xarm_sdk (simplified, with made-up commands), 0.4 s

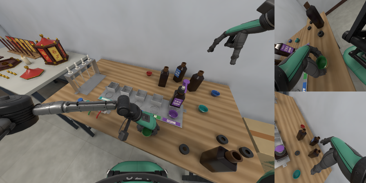R 518 -369 331, 0 0 -100, 98 21 0, 96, tips 15 -12 123, 23 106 124, 6 106 125, -10 40 66, -21 39 59. L 298 -50 32, -1 0 -100, 12 99 0, 45, tips 15 -16 124, 24 -76 126, 6 -76 125, -10 -40 61, -21 -40 55. Base. Head 0 41. Camera 128 0 518, 68 0 -73, 0 -100 0
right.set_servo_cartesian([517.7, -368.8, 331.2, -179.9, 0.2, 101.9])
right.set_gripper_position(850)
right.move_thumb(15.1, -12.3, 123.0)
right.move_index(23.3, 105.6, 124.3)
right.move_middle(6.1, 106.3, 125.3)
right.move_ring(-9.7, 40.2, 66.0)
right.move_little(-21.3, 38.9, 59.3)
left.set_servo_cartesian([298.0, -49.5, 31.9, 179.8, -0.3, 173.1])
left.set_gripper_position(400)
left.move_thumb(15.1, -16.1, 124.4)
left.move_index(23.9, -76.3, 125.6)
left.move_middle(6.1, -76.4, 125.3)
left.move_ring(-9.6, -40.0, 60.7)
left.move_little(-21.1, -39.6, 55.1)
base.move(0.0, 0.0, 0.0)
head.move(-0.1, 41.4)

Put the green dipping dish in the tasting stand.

right.set_servo_cartesian([517.6, -368.8, 331.3, -179.9, 0.2, 101.9])
right.move_thumb(14.9, -12.0, 123.1)
right.move_index(23.1, 105.6, 124.3)
right.move_middle(6.2, 106.3, 125.3)
right.move_ring(-9.8, 40.3, 66.5)
right.move_little(-21.1, 38.8, 59.1)
left.set_servo_cartesian([352.4, -71.3, 80.7, 179.8, -0.2, 162.0])
left.set_gripper_position(269)
left.move_thumb(16.1, -28.2, 122.4)
left.move_index(23.5, -70.4, 124.9)
left.move_middle(6.0, -70.9, 124.1)
left.move_ring(-9.7, -40.5, 58.1)
left.move_little(-21.3, -41.0, 52.1)
base.move(0.0, -0.1, 0.0)
